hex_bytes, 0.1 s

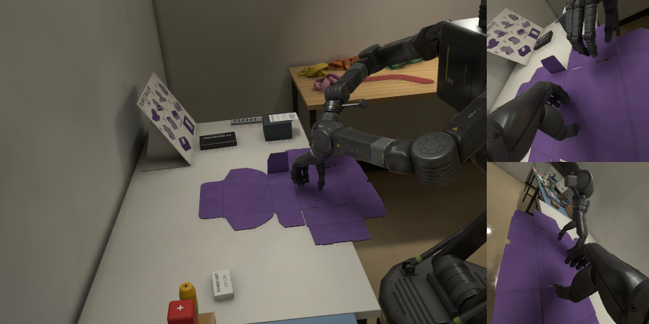R 221 682 1365, -15 95 -29, -44 -33 -83, 50, tips 15 14 124, 21 79 126, 4 79 125, -12 80 122, -27 82 109. L 151 712 1215, 3 100 -1, 56 -3 -83, 50, tips 15 -14 124, 21 -80 126, 4 -80 126, -12 -80 122, -27 -82 109. Base. Camera 1546, -4 45 89, 100 10 0

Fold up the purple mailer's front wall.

8E976F8288367F58207A48008008008008008008008008008008008008008008007E57F183F80D80984D7A1800800800800800800800800800800800800800800800800800800
